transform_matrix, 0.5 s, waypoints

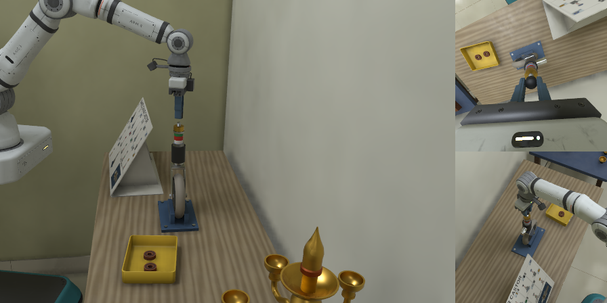R 674 -5 361, 0 0 -100, 0 100 0, 23. Camera 893 -1371 767, -4 93 -36, 100 7 6
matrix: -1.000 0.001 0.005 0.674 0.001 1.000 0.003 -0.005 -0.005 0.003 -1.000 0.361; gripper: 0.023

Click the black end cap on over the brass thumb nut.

matrix: -1.000 0.001 0.008 0.673 0.001 1.000 0.003 -0.006 -0.008 0.003 -1.000 0.349; gripper: 0.001
